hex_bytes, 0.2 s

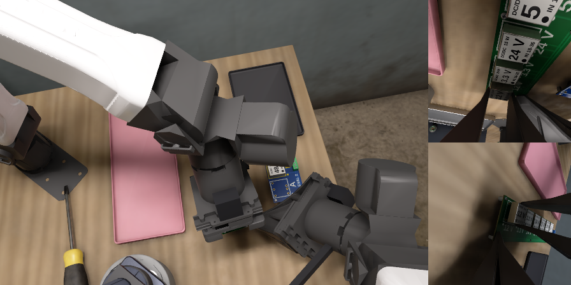R 16 543 112, -61 63 49, -53 -78 34, 0. L -26 531 128, 13 87 -47, 96 0 27, 24. Camera 562, -8 91 41, 100 9 0

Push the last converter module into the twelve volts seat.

800800800800800800FFF80B8018148067FB7FAD0E
